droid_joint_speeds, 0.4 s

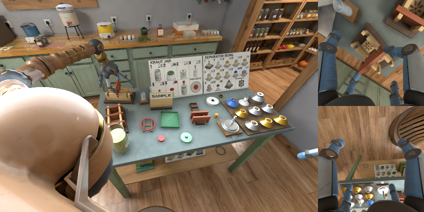R joints 63 78 -68 117 89 -115 -38, 584 -343 231, 0 0 -100, 0 100 0, 195, tips 0 -110 179, 109 0 179, 0 109 179, -109 0 179. L joints 95 91 -91 87 95 -79 28, 537 781 140, 19 -4 -98, -79 -60 -12, 105, tips 0 62 178, 116 0 177, 0 -63 178, -124 0 174. Torso joints 299. Base. Head 37 44. Camera 100 52 688, 57 44 -70, 61 -79 0

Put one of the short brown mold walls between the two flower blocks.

[0.00, 0.00, 0.00, 0.00, 0.00, 0.00, 0.00, 0.00, 0.000, 0.000, 0.000, 0.000, 0.000, 0.000, 0.000, 0.000, 0.000, 0.000, 0.000, 0.000, 0.00, -0.02, -0.01, 0.00, -0.02, 0.01, 0.00, 0.53, 0.000, 0.000, 0.000, 0.000, 0.000, 0.000, 0.000, 0.000, 0.000, 0.000, 0.000, 0.000, 0.000, 0.000, 0.000, 0.000, 0.00, 0.00]
